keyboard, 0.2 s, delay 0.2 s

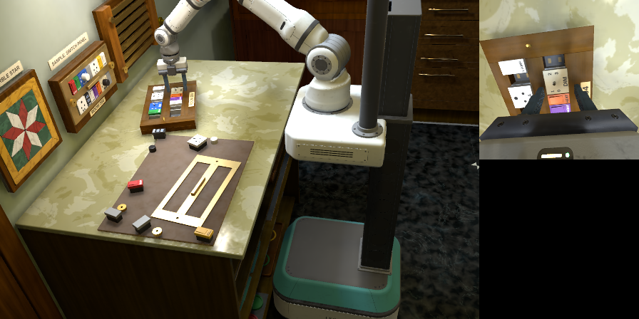R -334 868 1651, 0 100 1, 100 0 3, 58. Base. Camera 940, -6 60 80, 100 9 0

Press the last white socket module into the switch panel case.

> d17 f1 s56 e7 z4
